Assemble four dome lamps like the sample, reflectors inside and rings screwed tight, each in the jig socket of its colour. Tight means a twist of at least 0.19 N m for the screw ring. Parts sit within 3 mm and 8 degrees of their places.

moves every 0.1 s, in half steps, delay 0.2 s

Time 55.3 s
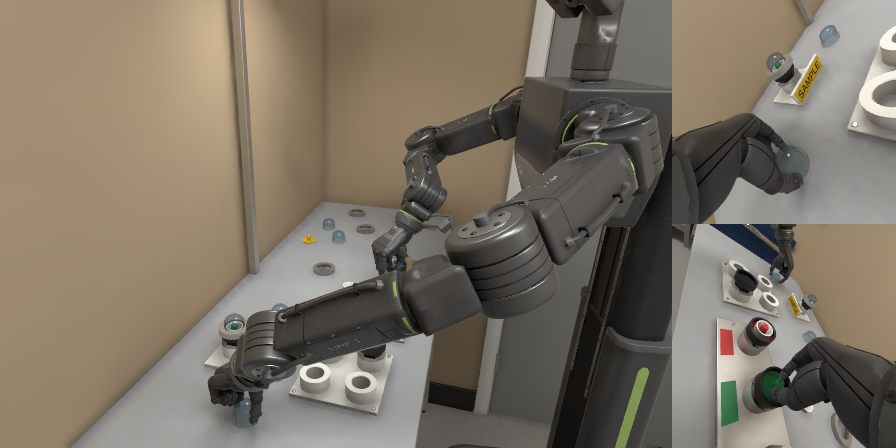C522 R533624476500600500413500450004t513528604i513552605m506538552r492535547l482535543e565569562 L469636390500600500571500429020t512484605i512438606m505464562r492466556l482467550e548556360

R502474504t500490500i500509500m500499504r500499503l500500501 L510482510t501486496i502516495m500500497r500500497
R499454512t500485500i500514500m500499505l500498505 L519466521i502515496l501500498
R489448542t500486500i500513500r500499506e510452537 L533456547t501488498i501511498m500500497r500500498l501499498e505454479
R478452576m499500505l500499502 L548454570t501486498i501512498m500500497r500500498e504444481
R466468614m499500505r500499503l500500501 L562456598t501485497i501513497r500500498l500500498e498436489
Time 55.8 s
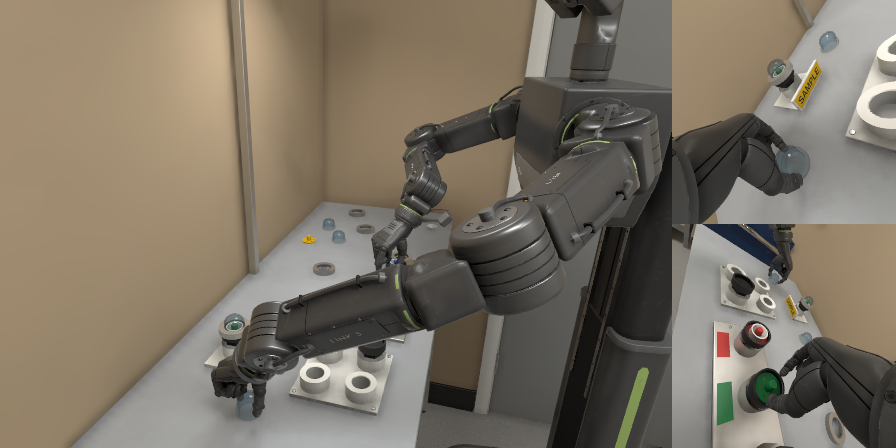C522 R533620477500600501413500451021t513517604i513563605m506537556r492534550l482533546e565567563 L470633392500600500571500429019t512484604i513440605m505464560r492466553l482467548e549554359

R459482636t500498500r500500502l501500501 L572458615t501484496i501516496m500500497r500500498l500500498
R454496650 L577460624i502516496r500500498e488452506
R454504653r500501502l501500502 L582462625m500500497r500500498l500500498e488472509
R453512651 L590466621r500500498e494494505
R453516651500500500500e559464534 L597470614
